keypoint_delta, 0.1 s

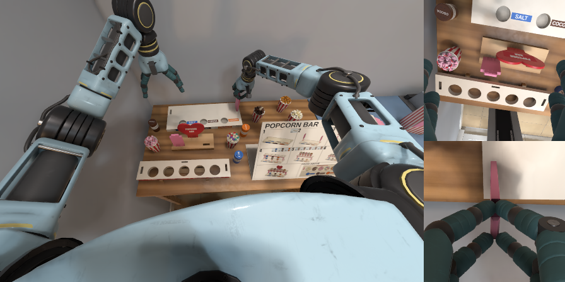R 150 547 578, -5 97 26, -99 -2 -11, 0, tips 19 -6 131, 19 8 132, -19 9 131, -19 -9 131. L -179 368 418, 0 100 0, 97 0 22, 112, tips 19 66 131, 19 -66 131, -19 -66 131, -19 66 131. Base. Head -13 62. Camera 685, 0 88 47, 100 0 0

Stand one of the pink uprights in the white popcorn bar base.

R500498500501499500501499500t500504498i500492496m500491497r500508497 L500500500500500500500500500
